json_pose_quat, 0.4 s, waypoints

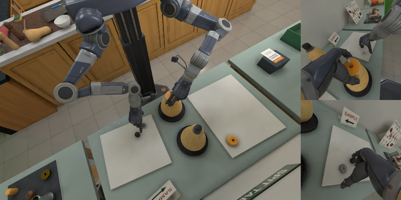R 422 -213 66, 2 -1 -100, 86 -51 2, 70, tips 15 -12 123, 15 102 125, 7 44 74, -10 40 66, -21 39 60. L 417 -2 186, -29 -29 -91, -66 75 -3, 80, tips 15 1 125, 24 -94 126, 7 -95 126, -10 -41 61, -22 -40 55. Base. Camera 757 -198 866, -48 11 -87, 45 88 -14
{"right": {"position": [0.422, -0.213, 0.066], "rotation": [0.007, 0.869, 0.496, 0.005], "gripper": 0.070, "thumb": [0.015, -0.012, 0.123], "index": [0.015, 0.102, 0.125], "middle": [0.007, 0.044, 0.074], "ring": [-0.010, 0.040, 0.066], "little": [-0.021, 0.039, 0.060]}, "left": {"position": [0.417, -0.002, 0.186], "rotation": [0.192, 0.345, -0.915, 0.088], "gripper": 0.080, "thumb": [0.015, 0.001, 0.125], "index": [0.024, -0.094, 0.126], "middle": [0.007, -0.095, 0.126], "ring": [-0.010, -0.041, 0.061], "little": [-0.022, -0.040, 0.055]}, "base": [0.000, 0.000, 0.000]}

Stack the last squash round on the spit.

{"right": {"index": [0.016, 0.105, 0.124], "middle": [0.007, 0.043, 0.075], "ring": [-0.010, 0.040, 0.065]}, "left": {"position": [0.429, 0.008, 0.209], "gripper": 0.081, "index": [0.024, -0.095, 0.126], "middle": [0.006, -0.094, 0.126], "ring": [-0.010, -0.041, 0.064], "little": [-0.022, -0.040, 0.058]}}
